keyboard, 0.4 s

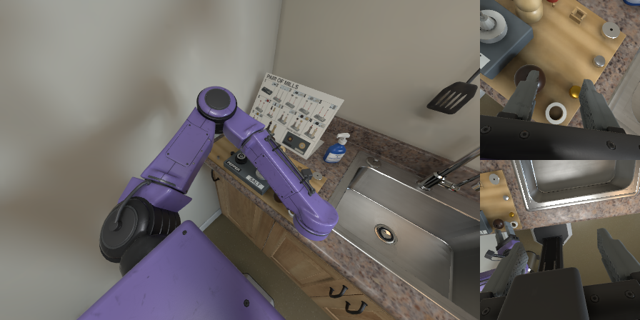R 480 117 170, 0 100 0, 76 0 -66, 94. L 200 501 278, 17 72 67, 97 0 -25, 54. Base. Head 41 49. Camera 604, 0 75 66, 100 0 0

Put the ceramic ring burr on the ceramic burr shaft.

L> f14 s13 q1
